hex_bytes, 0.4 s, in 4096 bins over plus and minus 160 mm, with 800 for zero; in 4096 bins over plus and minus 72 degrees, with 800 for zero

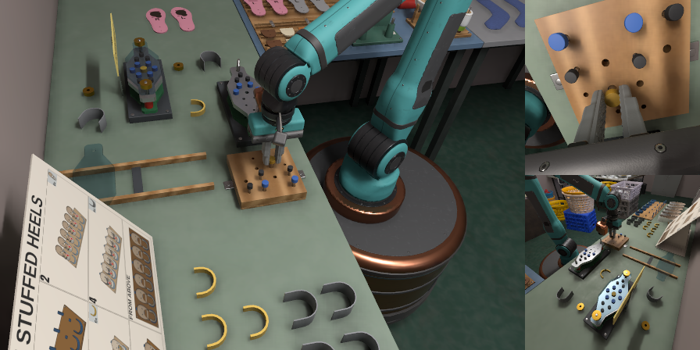R 70 698 722, 0 100 0, -97 0 -26, 17. Camera 1512, 5 72 69, 100 -7 0

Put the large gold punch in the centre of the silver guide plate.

7E7808522800800800DF5
